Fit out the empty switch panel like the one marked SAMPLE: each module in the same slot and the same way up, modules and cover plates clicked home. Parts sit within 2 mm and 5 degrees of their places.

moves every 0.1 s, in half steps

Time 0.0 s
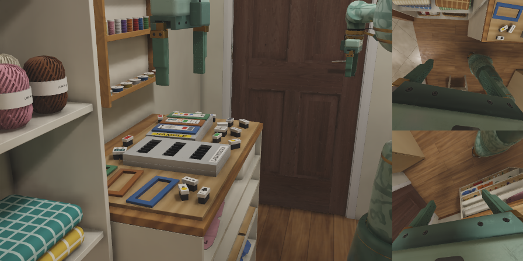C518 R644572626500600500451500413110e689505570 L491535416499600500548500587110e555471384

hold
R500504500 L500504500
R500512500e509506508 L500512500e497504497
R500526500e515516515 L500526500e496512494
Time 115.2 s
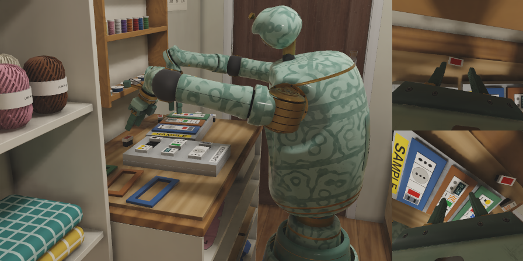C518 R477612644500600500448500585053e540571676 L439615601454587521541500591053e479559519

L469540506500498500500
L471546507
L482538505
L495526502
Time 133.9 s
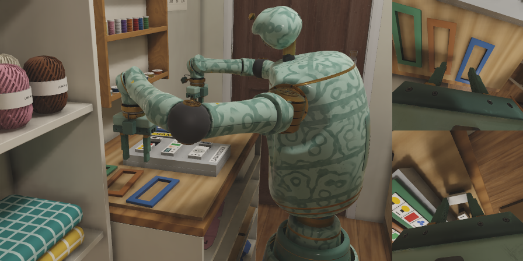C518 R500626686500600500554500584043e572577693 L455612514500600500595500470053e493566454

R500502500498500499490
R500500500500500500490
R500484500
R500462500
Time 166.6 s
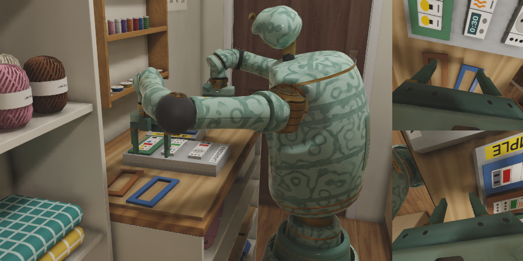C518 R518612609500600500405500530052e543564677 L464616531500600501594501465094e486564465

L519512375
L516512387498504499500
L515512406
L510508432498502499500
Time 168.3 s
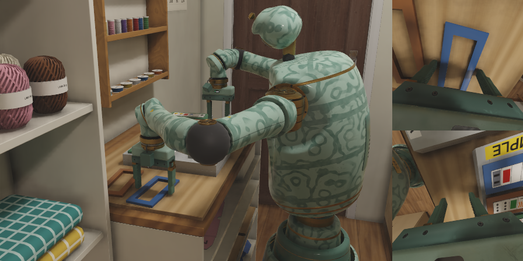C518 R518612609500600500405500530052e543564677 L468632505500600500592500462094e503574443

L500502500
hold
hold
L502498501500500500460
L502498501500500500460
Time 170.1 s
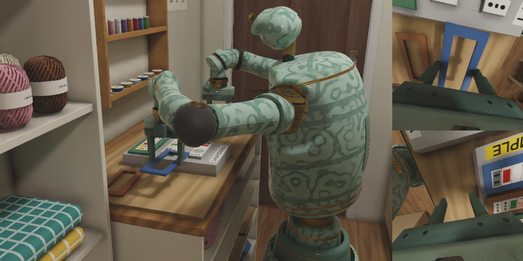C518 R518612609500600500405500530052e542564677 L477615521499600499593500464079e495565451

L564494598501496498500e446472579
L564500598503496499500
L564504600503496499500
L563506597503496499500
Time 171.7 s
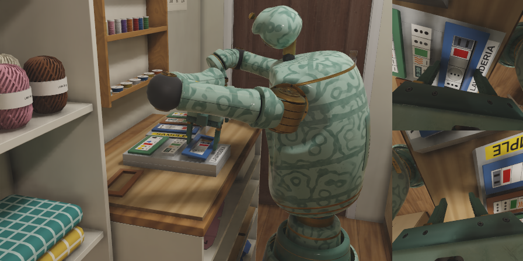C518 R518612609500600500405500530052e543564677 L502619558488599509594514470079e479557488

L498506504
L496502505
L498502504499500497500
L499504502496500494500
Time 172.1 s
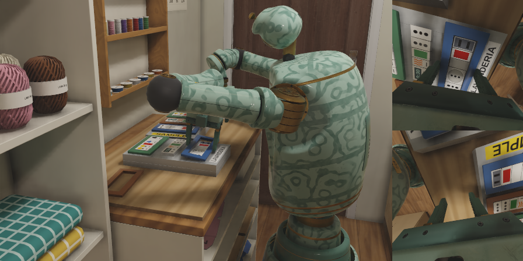C518 R518612609500600500405500530052e543564677 L502619559490599508595512470079e479558488

L499508502491500490500
L500510500489500486500
L500512500492500488500
L501512498494500493500
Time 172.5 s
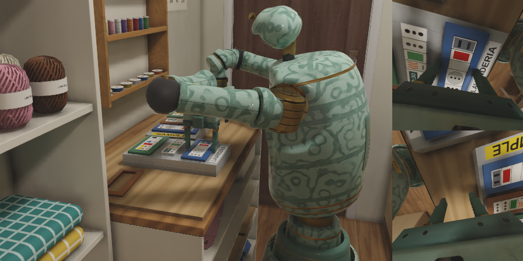C518 R518612609500600500405500530052e543564677 L502622559499600501595501469079e478559490

L501508498497500497500
hold
hold
L501510498
L501516498
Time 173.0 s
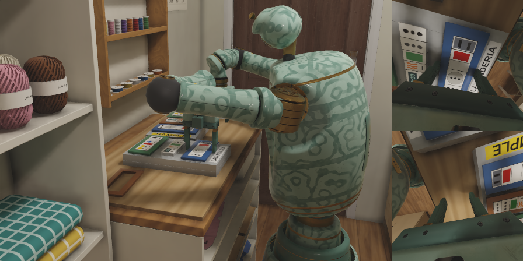C518 R518612609500600500405500530052e543564677 L502622559500600500595500469079e478559491

L501524498
L501530498
hold
L501526498
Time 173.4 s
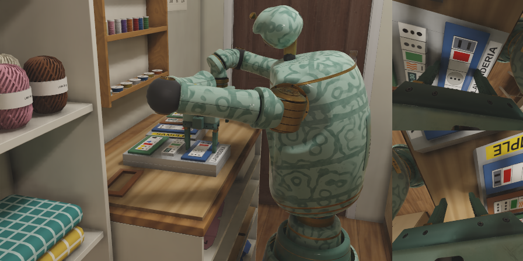C518 R518612609500600500405500530052e543564677 L502622558499600501595501469079e478560491

L501512498
L501496498
L501494498
hold
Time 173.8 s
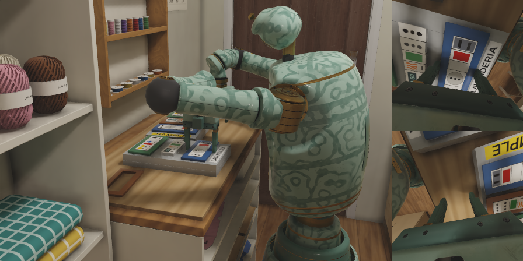C518 R518612609500600500405500530052e543564677 L502622558499600501595501469079e478560491

hold
hold
L500496500500500500510
L500496500500500500504
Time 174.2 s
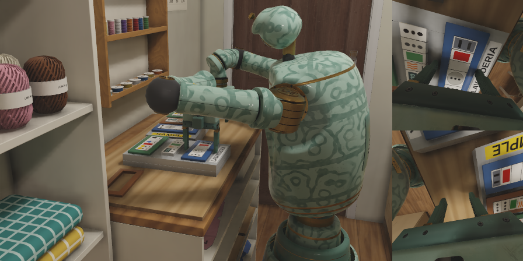C518 R518612609500600500405500530052e543564677 L501622559499600501595501469089e478560490

L503486499
L499474497498500499510
L485472489
L468478478500498500500
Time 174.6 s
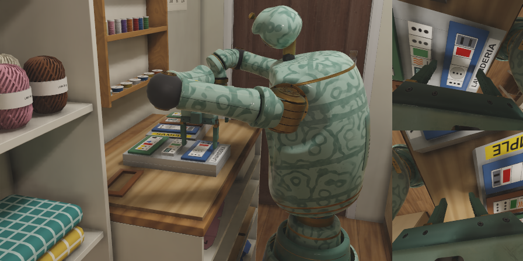C518 R518612609500600500405500530052e543564677 L499617557499600500595501469094e479557489

L441484461
L418488447500496500500
L403492438498496499500
L394496432498496499500
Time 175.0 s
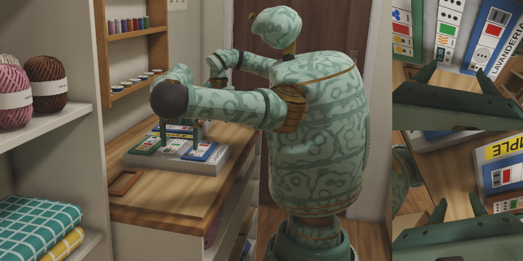C518 R518612609500600500405500530052e543564677 L482615546500600500596500472094e482559475

L391500429500496500500
L390504428499494502500
L390508428
L392512431497496501500
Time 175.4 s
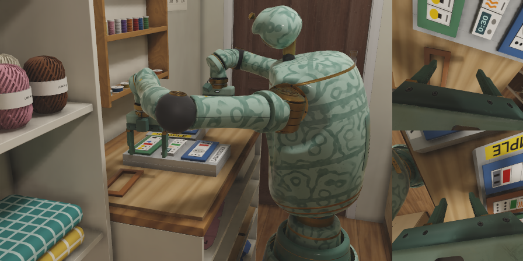C518 R518612609500600500405500530052e543564677 L461616533500600501597500475094e486564465

L403514438499496502500
L416512446499496502500
L441510461
L466506479
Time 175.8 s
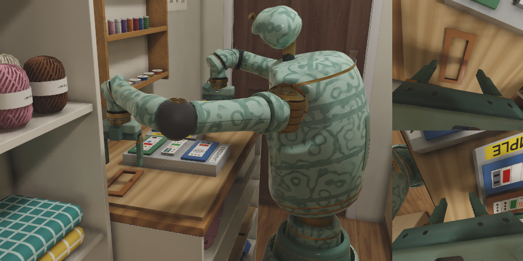C518 R518612609500600500405500530052e543564677 L443619521501600500597499477094e487567464

L484502491
hold
hold
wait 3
L501498503
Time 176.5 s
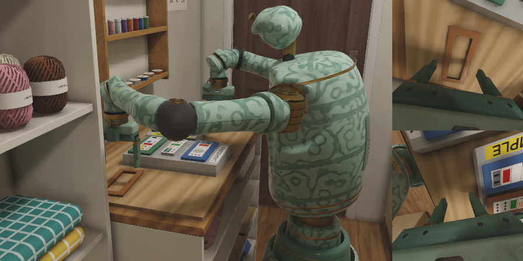C518 R518612609500600500405500530052e543564677 L442619520500600500597500477094e486568464

hold
hold
hold
L503518499
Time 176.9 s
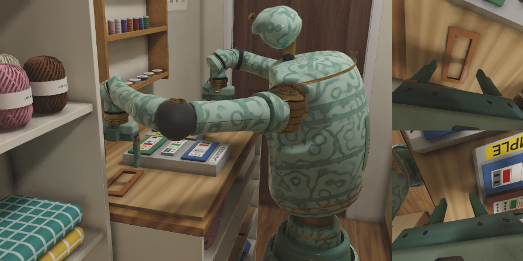C518 R518612609500600500405500530052e543564677 L442619521500600500597500477094e486568464

L503538499
L503548499
L501544498
L501536498
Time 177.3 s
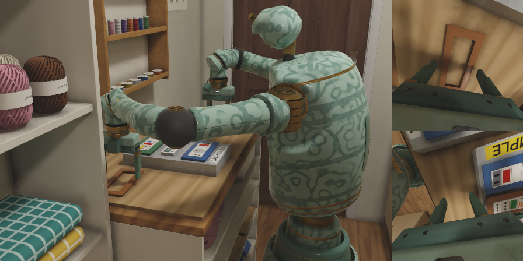C518 R518612609500600500405500530052e543564677 L442628521500600500597500477094e486572464

L503526499
L502518501
L500510500500500500460
L500504500500500500460
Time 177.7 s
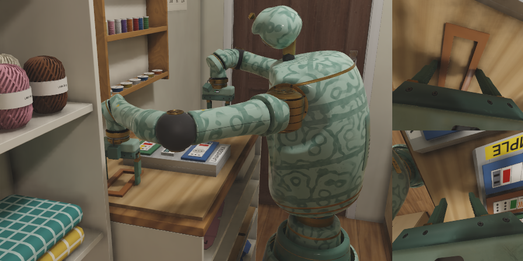C518 R518612609500600500405500530052e543564677 L442632521500600500597500477079e486574464

L502500501500500500460
L502500501500500500490
L502496501500500500490
L501480498500500500490
L501460498
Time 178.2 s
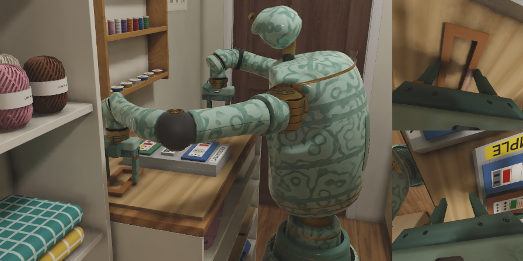C518 R518612609500600500405500530052e543564677 L442630520500600500597500477079e486574464

L500444500
L503438503
L513448515
L528462532
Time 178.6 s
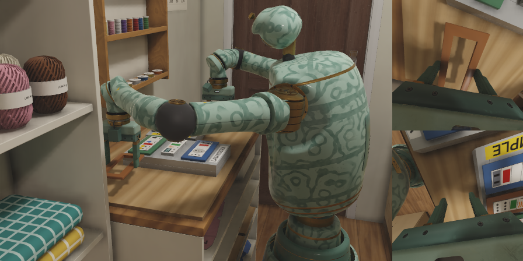C518 R518612609500600500405500530052e543564677 L444618522500600500597500477079e486568464

L548474556500502500500
L566480579500504500500
L578486593500506500500
L585492600500506500500
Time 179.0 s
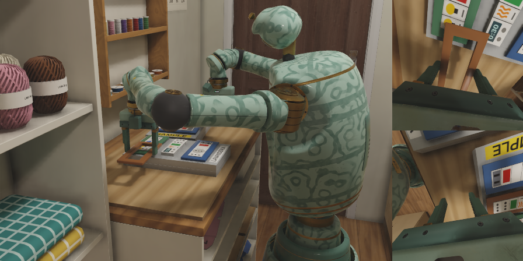C518 R518612609500600500405500530052e543564677 L458615539500600500597500474079e483564471

L586498603501506498500
L587504601501506498500
L578508591
L567508577502504501500
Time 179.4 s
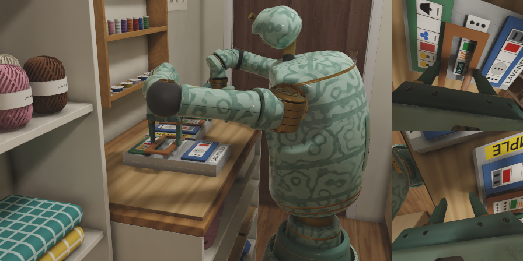C518 R518612609500600500405500530052e543564677 L475616559500600499596500471079e479561486

L546506555
L527504533
L513502515
hold
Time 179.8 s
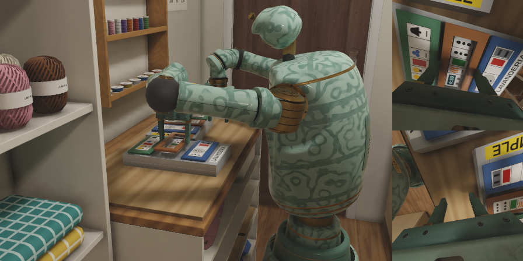C518 R518612609500600500405500530052e543564677 L480617566500600500595500470079e478560494

hold
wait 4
L499498497
hold
hold
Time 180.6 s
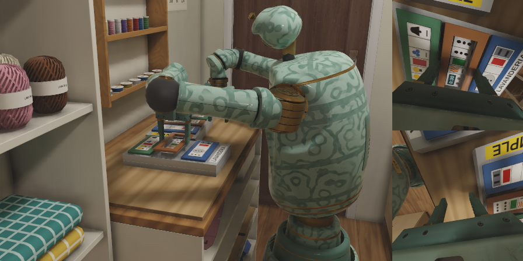C518 R518612609500600500405500530052e543564677 L480617565500600500595500470079e478560493

hold
L504502500509502510500
L504504500517502521500
L504506500514500519500
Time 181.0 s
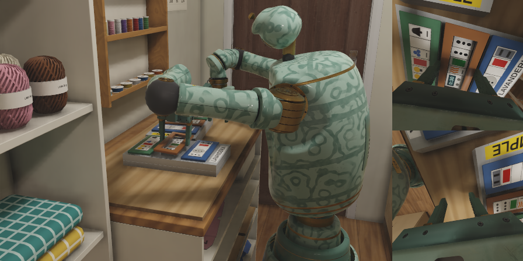C518 R518612609500600500405500530052e543564677 L480618565492600506595509469079e478561490

L503508499507500509500
L498508504
L496504505
L498500504497500497500
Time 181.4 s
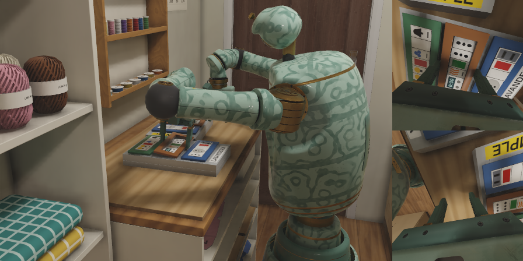C518 R518612609500600500405500530052e543564677 L480619566489599508594513470079e478563490

L498502504496500494500
L499506502492500488500
L499510502490500487500
L500512500491500490500
